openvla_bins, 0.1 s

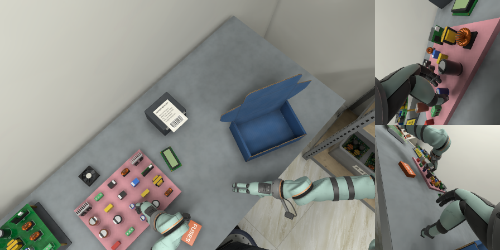R 202 233 1017, -33 25 91, -93 -26 -26, 67, tips 12 -1 105, 18 79 105, 4 79 105. L -149 317 1010, -32 53 79, 64 73 -24, 29, tips 12 -19 104, 17 -60 105, 4 -61 105. Base. Camera 1096, 0 -33 -94

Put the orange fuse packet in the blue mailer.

128 128 128 128 128 128 213 128 128 128 128 128 128 128 128 128 128 125 120 128 128 128 92 128 128 128 128 128 128 128 128 128 128 128 128
